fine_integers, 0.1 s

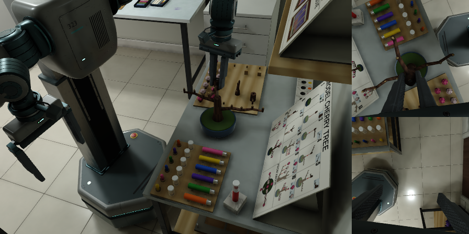R 382 -399 288, 0 0 -100, 0 -100 0, 128. L 570 120 225, -1 -15 -99, -100 4 0, 23. Camera 950 -577 868, -46 54 -71, 82 55 -11
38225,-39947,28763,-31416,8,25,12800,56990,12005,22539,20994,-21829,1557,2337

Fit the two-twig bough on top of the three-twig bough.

38222,-39946,28763,-31424,7,11,12800,56897,11992,18749,20968,-21826,1554,45
